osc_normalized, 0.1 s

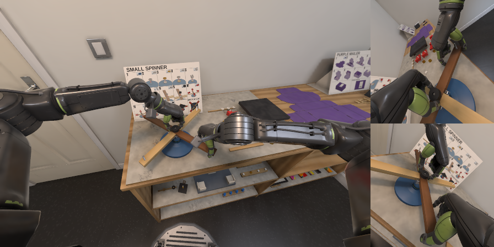R 412 -59 100, 0 1 -100, 92 38 1, 50, tips 15 2 125, 15 91 126, 6 44 74, -10 40 66, -21 39 60. L 487 69 122, 1 0 -100, -38 93 0, 15, tips 15 -26 124, 15 -67 125, 7 -45 63, -10 -41 57, -22 -41 51. Base. Head 3 44. Camera 106 4 514, 72 4 -69, 5 -100 0

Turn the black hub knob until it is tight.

[0.000, 0.000, 0.000, 0.000, 0.000, 0.000, -0.04, 0.000, 0.000, 0.000, 0.000, 0.000, 0.000, 0.000, 0.000, 0.000, 0.000, 0.000, 0.000, 0.000, 0.000, 0.000, 0.000, 0.000, 0.000, -0.001, 0.003, -0.285, 0.99, 0.000, 0.000, 0.000, 0.000, 0.000, 0.000, 0.000, 0.000, 0.000, 0.000, 0.000, 0.000, 0.000, 0.000, 0.000, 0.000, 0.000, 0.000, 0.000, 0.000]
